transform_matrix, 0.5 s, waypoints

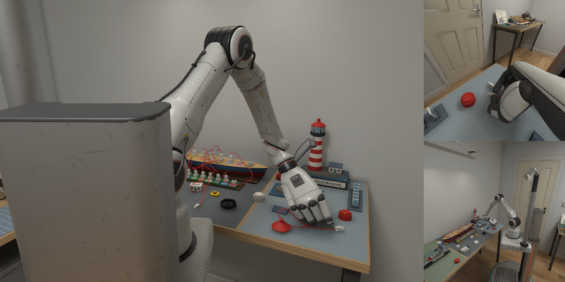R 372 -453 12, 4 -51 -86, -100 -9 0, 0, tips 25 53 154, 26 79 157, 10 62 94, -14 60 84, -30 58 76. Base. Camera -491 -192 534, 95 11 -29, 11 -99 -2
matrix: 0.078 -0.996 0.044 0.372 -0.855 -0.090 -0.512 -0.453 0.514 0.003 -0.858 0.012; gripper: 0.000; thumb: 0.025 0.053 0.154; index: 0.026 0.079 0.157; middle: 0.010 0.062 0.094; ring: -0.014 0.060 0.084; little: -0.030 0.058 0.076
base: 0.000 0.000 0.000

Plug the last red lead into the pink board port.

matrix: 0.078 -0.996 0.044 0.373 -0.855 -0.090 -0.512 -0.454 0.513 0.003 -0.858 0.001; thumb: 0.024 0.055 0.153; index: 0.026 0.077 0.155; middle: 0.009 0.062 0.094
